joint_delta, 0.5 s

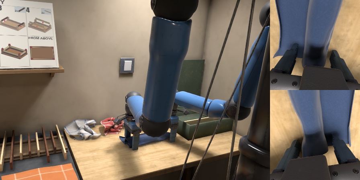R joints -18 6 86 0 -92 -71, 455 -92 14, 0 0 -100, 100 -1 0, 75. L joints -14 5 87 0 -92 -76, 458 118 14, 0 0 -100, -100 1 0, 75. Torso joints 755. Base. Camera -424 577 549, 85 -45 -26, -45 -89 5

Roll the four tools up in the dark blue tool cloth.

R499497502498505501494 L500500499500501500491 B500500500
